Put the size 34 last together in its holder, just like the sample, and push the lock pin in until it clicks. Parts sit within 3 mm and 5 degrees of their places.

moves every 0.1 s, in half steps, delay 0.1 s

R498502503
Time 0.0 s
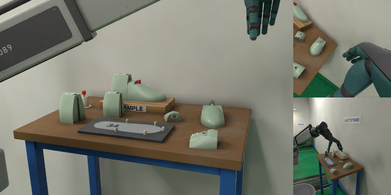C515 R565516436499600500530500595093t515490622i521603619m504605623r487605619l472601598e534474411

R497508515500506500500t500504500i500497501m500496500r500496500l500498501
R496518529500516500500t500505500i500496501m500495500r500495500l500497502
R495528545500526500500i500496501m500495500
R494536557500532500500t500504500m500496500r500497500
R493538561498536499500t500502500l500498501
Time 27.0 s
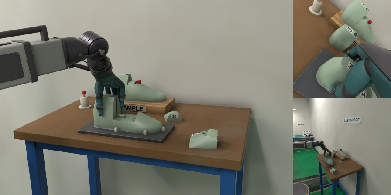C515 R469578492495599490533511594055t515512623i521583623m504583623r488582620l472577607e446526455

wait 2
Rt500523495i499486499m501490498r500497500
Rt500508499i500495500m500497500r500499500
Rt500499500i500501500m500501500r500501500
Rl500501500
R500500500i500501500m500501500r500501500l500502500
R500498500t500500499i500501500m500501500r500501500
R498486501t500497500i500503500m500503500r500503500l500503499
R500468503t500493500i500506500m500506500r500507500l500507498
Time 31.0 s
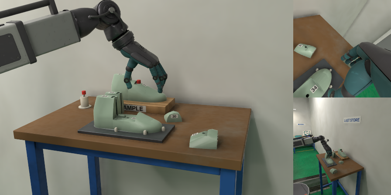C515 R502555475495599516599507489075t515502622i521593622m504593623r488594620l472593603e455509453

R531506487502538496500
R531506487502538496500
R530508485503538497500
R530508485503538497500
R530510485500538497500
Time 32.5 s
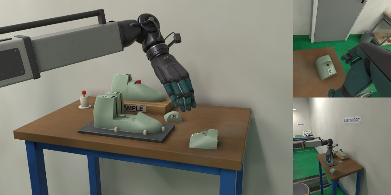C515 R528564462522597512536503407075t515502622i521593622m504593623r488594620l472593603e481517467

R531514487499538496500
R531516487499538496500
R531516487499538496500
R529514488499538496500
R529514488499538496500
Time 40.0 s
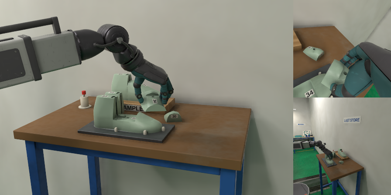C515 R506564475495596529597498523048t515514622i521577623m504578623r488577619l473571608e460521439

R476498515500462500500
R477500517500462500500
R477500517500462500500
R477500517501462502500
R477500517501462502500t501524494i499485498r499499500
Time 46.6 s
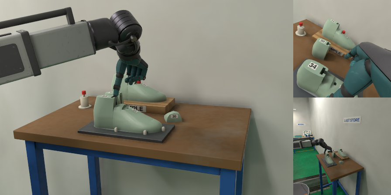C515 R485558486477596513535496594065t515490622i515603619m506536587r491532583l481534573e468516441

R455486565496500495500t500510500i500491503
R444484582496500493500t500510500i500490503
R438486590495500491500t500511500i500490502
R436488594495500491500t500511500i500490502
R434494596495500491500t500510500i500489501
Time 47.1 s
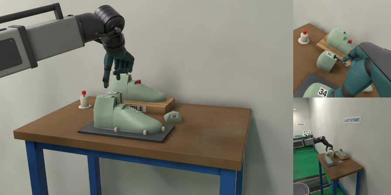C515 R473555503482598509534497594045t515503622i515591622m506536587r491531578l482532571e456512457

R436502594495500491500t500508500i500489501
R436510594497500490500t500506500i499489500
R436516592498500491500t500505500i499490500
R438522590496500493500t500505500i500494500
R439528592496502493500t500506500i500495500
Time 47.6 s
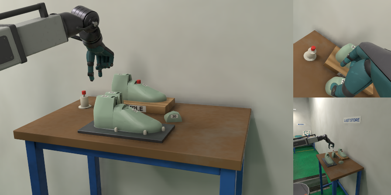C515 R456556528491599504534499594024t515516622i515574623m506536587r491531578l482532571e438512480

R441532588496502493500t500507500
R444536582496500493500t500504500
R454532569496500493500t501503499i501493499m500500499r500500499l501500499
R468524546t500504500i500499500m501500500l501500500
R482518526500500497500t500503500i500501500m500500501
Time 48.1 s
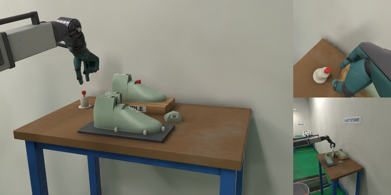C515 R441565550498600500535501594014t515523622i515568623m506536587r491531578l482532570e424518501

R493508511m500500501
hold
hold
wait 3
R502500499
hold
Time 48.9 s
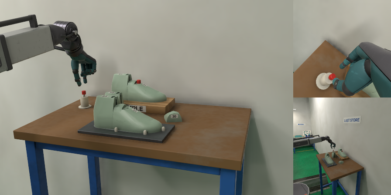C515 R438567553499600500535501594011t515526622i515569623m506536587r491531578l482532570e421519504

hold
hold
R501516502
R501532502
R500540500
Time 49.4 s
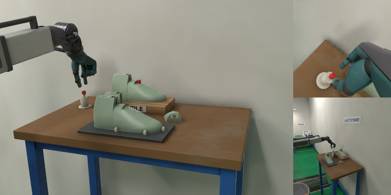C515 R439569553499600500535501594011t515526622i515569623m506536587r491531578l482532570e421521504

R500538500t500502500i500497500
R501528502t500506500i501494499
R501518502i501494499
R500508500t500505500
R500502500t500505500i500501501
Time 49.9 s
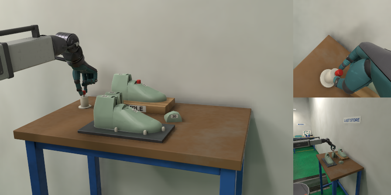C515 R439577553499600500535501594003t515531622i516563622m506536587r491531578l482532570e421528504

Rt499505500i499502501
Rt500505500
Rt500505500i500497500
Rt500503499i501495499
Rt500504498m500500499
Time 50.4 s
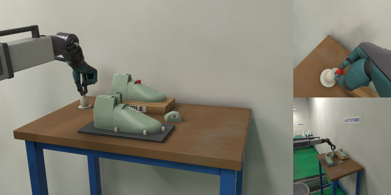C515 R439577553499600500535501594000t515536623i515564623m506536587r491531578l482532570e421528504

Rt501508497i501493499m500498496r500499496l501500497
Rt501508497l502499496
Rm500498496r500499496
R501490502m500498496r500499496l502499496
R500476500i501493499m500498496r500499496l501499496
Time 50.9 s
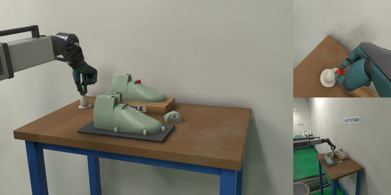C515 R439577553499600500535501594000t515537622i516563622m506534583r491530575l483531566e421528504

R500460500t501508497m500499496r500499496
R498450501m500499496r500499496l501500497
R500450503m501499496r500499496
R501460502m501499496r500499496l501501498
R501478502
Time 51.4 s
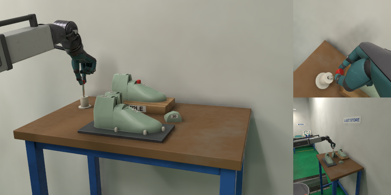C515 R439565553499600500535501594000t515537622i516563622m507532577r492529569l483530561e421519504

R500492500
Rm500501498r500500497
hold
R502498499
R510484487
R521466472
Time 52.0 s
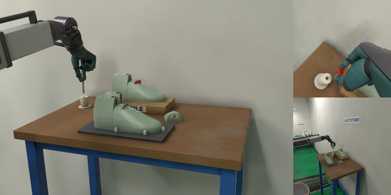C515 R439563553499600500535501594000t515537622i516563622m507533573r492529567l483531559e422516504

R536456450
R548456430
R557460419
R561464414502500499500
R564468411
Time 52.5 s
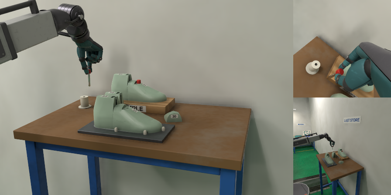C515 R449553538499600500535500594000t515537622i516563622m507533573r492529567l483531559e430508490

R562476410
R564482408
R565488410499502498500
R565496410
R564502408
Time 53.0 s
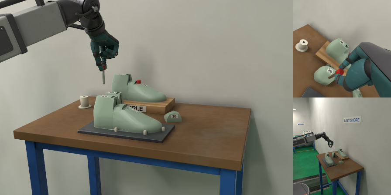C515 R467546513500600502535498594000t515537622i516563622m507533573r492529567l483531559e443503468

R564508408499500498500
R561514414
R551526430
R540534448500500500500
R522534471
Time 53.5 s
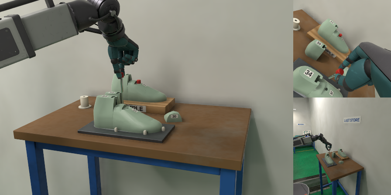C515 R483549489500600502535498594000t515537622i516563622m507533573r492529567l483531559e456506448

R508530488
R502518499
hold
hold
hold
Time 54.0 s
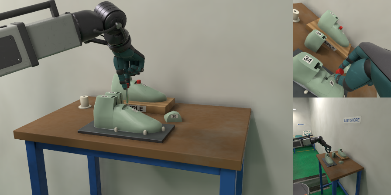C515 R486555484500600502535498594000t515537622i516563622m507533573r492529567l483531559e459511444

hold
hold
R498500504
hold
R498500504t502507498m500500499
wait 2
R500506503499500498500
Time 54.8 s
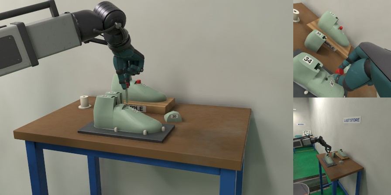C515 R486555485500600502535498594000t516536622i516562622m507533573r492529567l483531559e458511444

R500514503t501509497i500495499
R500516503
R500516503
R500514503499500498500
R500514503
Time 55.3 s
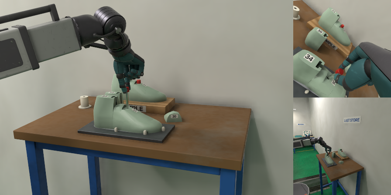C515 R486559485501600502535498594000t516537622i516563622m507533572r492529567l483531559e458513444

R500512503
R500508503
hold
hold
Rt500508497i501494499
hold
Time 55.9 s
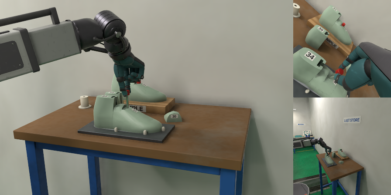C515 R486561485501600501535498594000t516537622i516563622m507533572r492529567l483531559e458515445

R500502503t500512496i501490498m500500501r500501498l500500501
R500506503t503524488i504477492m499500502r500501499l500500502
R500510503t505537478i507463483r500501498l500500501
R498510501t506539474i508459479m500500499r500500497l501500500
R498510501t504531483i505468486r500500498
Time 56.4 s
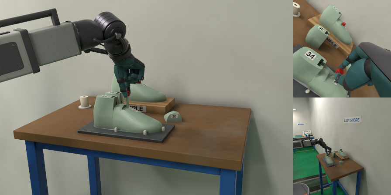C515 R487562485501600501535498594000t516538622i517562622m507533574r492529567l483531560e458516445

Rt502511496i502489497m500500499r500500499l501500500
Rt501499500i501500500m500500501r500500501l500500501
Ri500501500
Rt500499500
Rt500499500i499500500
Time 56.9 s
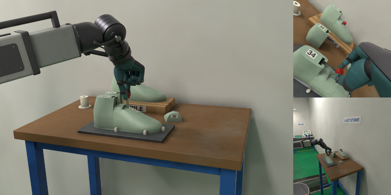C515 R486564485501600501535498594000t516536622i517564623m507533574r493529567l483531559e458518444

R500500503t500497500i500502501
Rt500492500i500505501m500501503r499500503l500500502
Ri500504500m500501507r499500505l500501506
Ri499501500m499502508r499500505l500500505
R500498503m499502508r500500505
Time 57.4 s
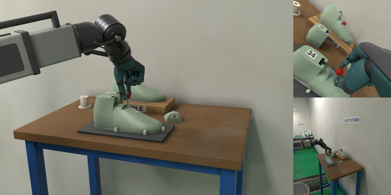C515 R487564485502600501535498594006t516530622i516569623m507534577r492529570l483531562e458518444

R500486503t499497500i499502500m500501503r500501503l500501502
R501472504i499502500m500501503r500501503l500501503
R505474515500500503500m500501503r500502503l500502506
R508482525t500499500l500501505
R511490528498500504500l500501502
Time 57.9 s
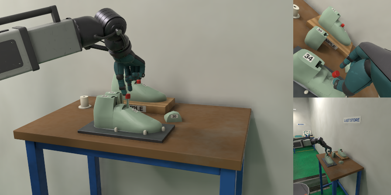C515 R487559486501600501535499594012t515526622i515570623m506536585r492530576l482532568e459514446

R511496528l500500501
R506504519
R501512507l500500501
R500516503500502500500
R500518503
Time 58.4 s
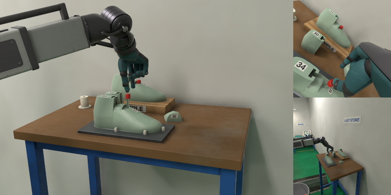C515 R489559491499600500535500594012t515526622i515570623m506536586r492531578l482532570e462513450

R500522503
R501528502
R501530502
R501534502t499499501
R503538503t498498501
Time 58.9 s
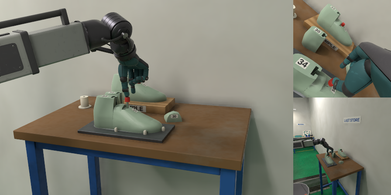C515 R489563490498600500536500593012t517526621i515570623m506536586r492531578l482532570e462517451

R503532503
R501526502t497498501
R500522503t497499501
hold
R503520503t497499502
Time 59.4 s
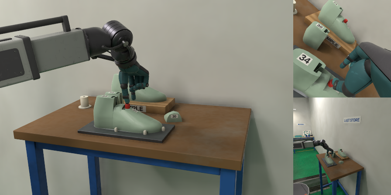C515 R489568490498600500536501593013t516525621i515570623m506536586r492531578l482532570e462521451

hold
Rt497499502
R503518503t496496502i500502500
R503508503t496492502i500506500
R501494502t496487501i500509500
R502474499t496482500i500511500
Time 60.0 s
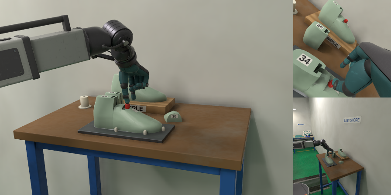C515 R489568491498600499536501593015t516524622i515572623m506536587r492531578l482532570e462521451

R500450497t499484499i500511500
R496438495t502490499i500511499
R495432491t503497499
R493432485
R490434482
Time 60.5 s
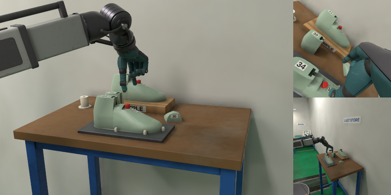C515 R489555489499600501536500593043t514504622i515588622m506536587r492531578l482532570e462510449

R492436481
R493442482
R494454487
R495470494
R497484500
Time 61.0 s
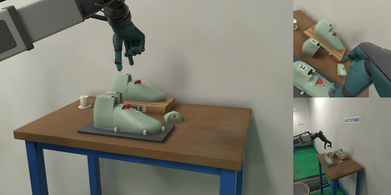C515 R487539484499600501536500593043t515505622i515590622m506536587r492531578l482532570e460497445

hold
hold
hold
hold
hold
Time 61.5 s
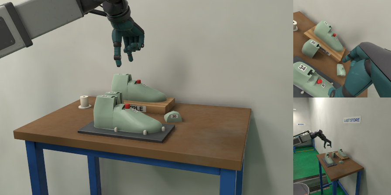C515 R487537484499600501536500593043t515505622i515590622m506536587r492531578l482532570e460495445

hold
hold
hold
hold
hold
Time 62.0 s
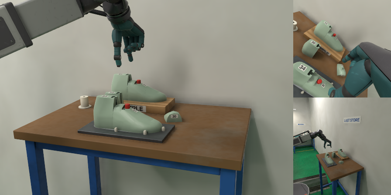C515 R487537484499600501536500593043t515505622i515590622m506536587r492531578l482532570e460495445

done
